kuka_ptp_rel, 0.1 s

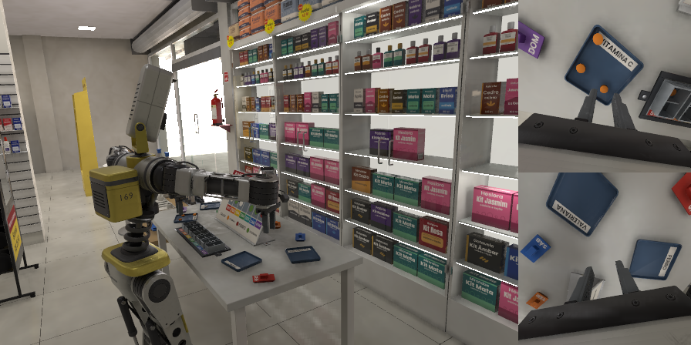R joints 78 70 -84 117 -96 87 -58, 379 -301 101, 0 0 -100, -97 -25 0, 40. L joints 96 72 -115 119 -98 72 -147, 356 309 51, 0 0 -100, -26 -97 0, 28. Torso joints 474. Base. Camera -534 -1210 589, 68 71 -20, 71 -70 -5

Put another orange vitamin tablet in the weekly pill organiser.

R: PTP_REL {A1 0.00, A2 0.05, A3 0.00, A4 0.03, A5 0.01, A6 -0.02, A7 -0.02}
L: PTP_REL {A1 -0.32, A2 -0.57, A3 -1.28, A4 -0.57, A5 -0.71, A6 -1.46, A7 0.26}
L: GRIP(25.0)
